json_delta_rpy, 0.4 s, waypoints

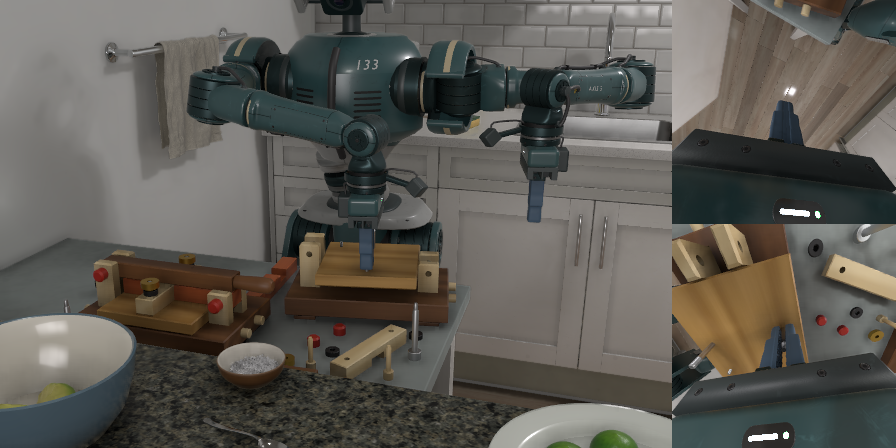R 403 146 101, 0 1 -100, 98 18 0, 7. L 280 400 168, 0 0 -100, -98 -20 0, 0. Base. Camera 1507 474 543, -90 -31 -31, -32 95 -1

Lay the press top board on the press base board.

{"right": {"position": {"x": 0.2, "y": -0.2, "z": -14.3}, "rotation": {"roll": -0.1, "pitch": 0.5, "yaw": 0.0}, "grip": 0.00}, "left": {"position": {"x": -0.4, "y": -0.3, "z": 0.3}, "rotation": {"roll": -0.1, "pitch": 0.1, "yaw": 0.0}}}
